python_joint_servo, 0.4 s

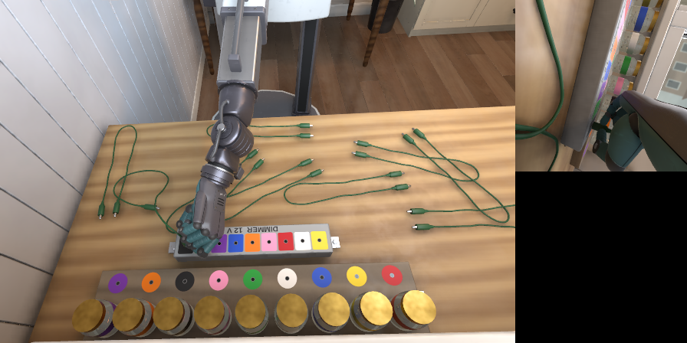R joints -2 74 144 -71 -18 5, 835 -56 50, 49 -74 -46, 83 55 1, 0, tips 15 37 104, 19 57 103, 7 32 69, -8 29 64, -17 31 56. Torso joints 609. Base. Camera 1004 143 582, -55 -11 -83, -13 99 -5
arm.servo_j([-0.041, 1.286, 0.144, -1.242, -0.319, 0.081])
arm.gripper.move(0.000)
arm.move_thumb(0.015, 0.037, 0.104)
arm.move_index(0.019, 0.057, 0.103)
arm.move_middle(0.007, 0.032, 0.069)
arm.move_ring(-0.008, 0.029, 0.064)
arm.move_little(-0.017, 0.031, 0.056)
torso.move(0.609)
base.move(0.000, 0.000, 0.000)

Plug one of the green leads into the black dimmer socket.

arm.servo_j([-0.040, 1.273, 0.148, -1.275, -0.315, 0.116])
arm.move_thumb(0.022, 0.065, 0.079)
arm.move_index(0.026, 0.032, 0.079)
arm.move_middle(0.007, 0.033, 0.070)
arm.move_ring(-0.008, 0.029, 0.063)
arm.move_little(-0.016, 0.031, 0.057)
